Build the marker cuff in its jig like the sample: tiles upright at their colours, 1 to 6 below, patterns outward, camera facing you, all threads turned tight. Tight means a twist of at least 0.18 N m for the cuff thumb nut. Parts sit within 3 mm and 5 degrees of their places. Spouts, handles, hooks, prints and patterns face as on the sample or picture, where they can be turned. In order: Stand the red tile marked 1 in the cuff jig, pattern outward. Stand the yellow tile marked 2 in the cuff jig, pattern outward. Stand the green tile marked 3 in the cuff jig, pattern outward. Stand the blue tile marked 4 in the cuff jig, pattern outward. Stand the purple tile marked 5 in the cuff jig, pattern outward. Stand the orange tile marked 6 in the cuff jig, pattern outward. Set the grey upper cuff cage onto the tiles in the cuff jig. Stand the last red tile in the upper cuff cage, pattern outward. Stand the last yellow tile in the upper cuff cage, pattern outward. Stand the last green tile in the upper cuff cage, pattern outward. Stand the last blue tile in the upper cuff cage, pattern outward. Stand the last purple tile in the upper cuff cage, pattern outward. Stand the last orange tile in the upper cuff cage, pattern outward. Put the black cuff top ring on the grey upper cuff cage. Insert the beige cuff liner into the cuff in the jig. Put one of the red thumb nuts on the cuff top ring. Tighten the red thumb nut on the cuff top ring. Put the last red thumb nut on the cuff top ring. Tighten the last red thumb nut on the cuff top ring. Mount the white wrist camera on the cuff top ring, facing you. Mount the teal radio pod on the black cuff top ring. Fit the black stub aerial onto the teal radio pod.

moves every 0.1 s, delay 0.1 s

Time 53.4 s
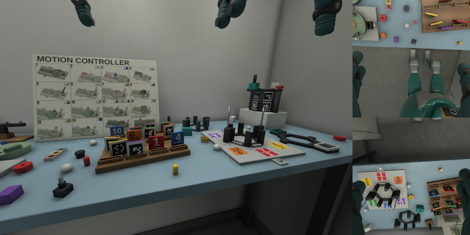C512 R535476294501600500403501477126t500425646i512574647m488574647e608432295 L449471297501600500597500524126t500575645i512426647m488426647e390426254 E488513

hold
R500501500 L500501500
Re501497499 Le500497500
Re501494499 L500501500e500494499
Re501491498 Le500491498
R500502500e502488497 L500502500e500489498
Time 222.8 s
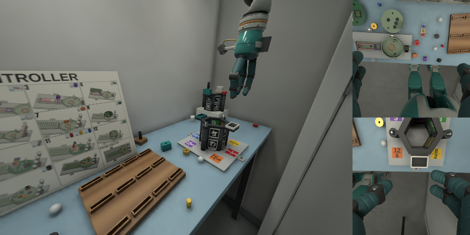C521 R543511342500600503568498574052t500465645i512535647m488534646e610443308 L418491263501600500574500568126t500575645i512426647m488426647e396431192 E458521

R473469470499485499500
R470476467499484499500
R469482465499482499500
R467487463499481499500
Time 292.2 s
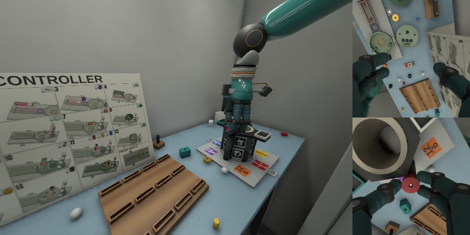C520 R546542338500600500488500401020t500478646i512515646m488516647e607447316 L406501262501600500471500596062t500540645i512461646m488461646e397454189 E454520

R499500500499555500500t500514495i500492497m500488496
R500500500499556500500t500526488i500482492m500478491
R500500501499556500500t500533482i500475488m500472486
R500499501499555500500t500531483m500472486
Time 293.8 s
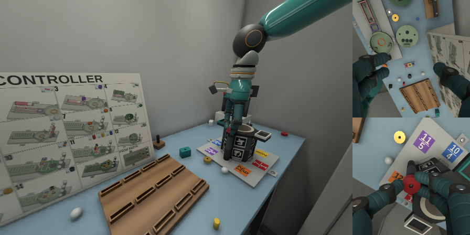C520 R546543338500600501535500594014t500482644i512512645m488514647e607447316 L406501262501600500471500596062t500540645i512461646m488461646e397453189 E454520

R501499499498555500500
R501499499498556500500e501502500
R501499499499552500500
R500499499499532500500
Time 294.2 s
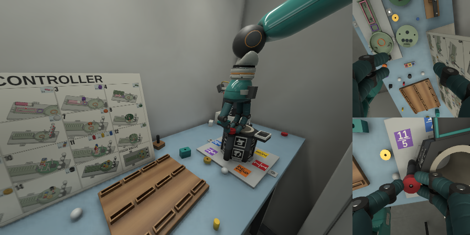C520 R546543338500600500593500536014t500482644i512512645m488514647e607447316 L406501262501600500471500596062t500540645i512461646m488461646e397454189 E454520

R500499499499511500500
hold
hold
Rt500524489i500483493m500478490
R500499499500498500500t500508497i500494498m500492497
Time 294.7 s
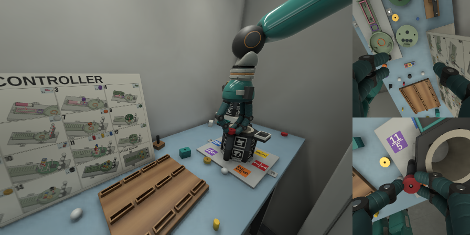C520 R546543338500600500598500518014t500482644i512512645m488514647e607448316 L406502262501600500471500596062t500540645i512461646m488461646e397454189 E454520

R500499499500495500500t500499500i500501500m500501500
R500499499500490501500t500498500i500502500m500502500
R500499499500477501500t500498500i500503500m500503500
R500499499501464500500t500497500i500503500m500504500
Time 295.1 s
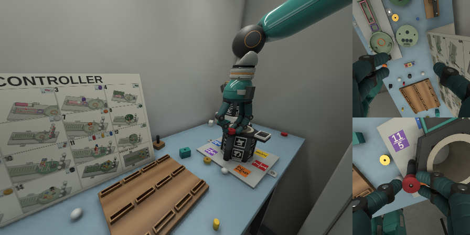C520 R546543338500600500595500530020t500479645i512515646m488517647e607448316 L406502262501600500471500596062t500540645i512461646m488461646e397454189 E454520

R500499499501454500500t500494500i500509500m500508500
R500499500501448501500i500509500m500506500
R500500500501445501500t500499500i500507500
R500500500501445500500i500502500
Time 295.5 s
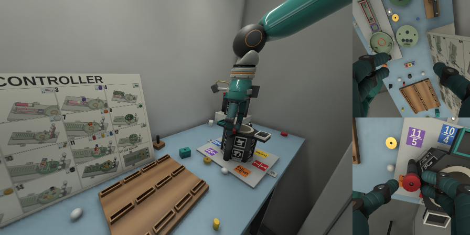C520 R546542338500600500552500586033t500473645i512524646m488523647e608447316 L406502262501600500471500596062t500540645i512461646m488461646e397454189 E454520

R500499500501445500500
R500499500501445500500
R500500500501445500500
R500500500501444500500
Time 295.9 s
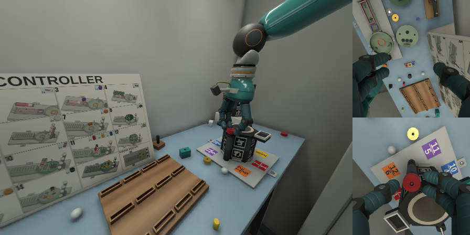C520 R546542338500600500471500596032t500475645i512525646m488524647e608447316 L406502262501600500471500596062t500540645i512461646m488461646e397454189 E454520

R500499501501444501500
R500499500501445501500
R500500500501445500500
R500500500501445500500
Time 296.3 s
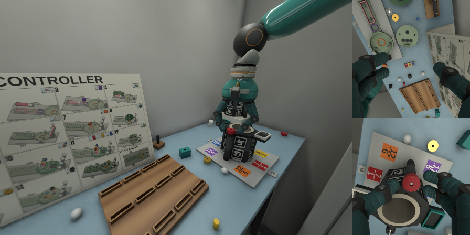C520 R546542338499600500409499541032t500475645i512524646m488524647e608447315 L406502262501600500471500596062t500540645i512461646m488461646e397454189 E454520

R500500500501445500500
R500500500501445500500
R500500500501445500500e502504500
R500500500501444500500
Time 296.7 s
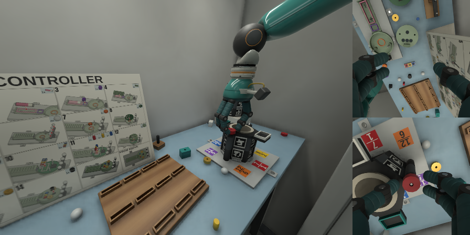C520 R546542338500600500408500460032t500475645i512524646m488524647e607447315 L406502262501600500471500596062t500540645i512461646m488461646e397454189 E454520

R499500500501444500500
R500500500501445500500
R500500500501445500500
R500500500501445500500
